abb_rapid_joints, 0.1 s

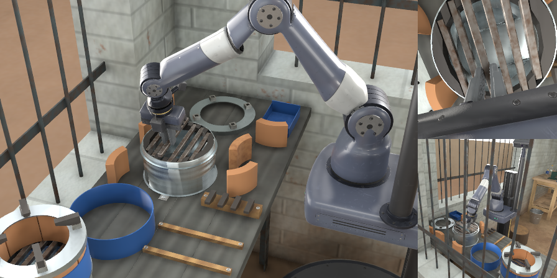R joints -15 47 73 -16 65 113, 566 80 140, 0 -26 -97, -100 0 0, 12. Torso joints 487. Base. Camera -24 1280 1073, 30 -76 -57, -93 -35 -2
MoveAbsJ [-15.1,47.4,72.7,-15.8,64.8,112.6], vmax, fine, tool0;
g_MoveTo 11.5;
Set_torso [487.5];
Set_base [0.0,0.0,0.0];

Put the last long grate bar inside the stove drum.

MoveAbsJ [-15.2,47.8,73.0,-16.0,64.1,112.9], vmax, fine, tool0;
g_MoveTo 0.4;
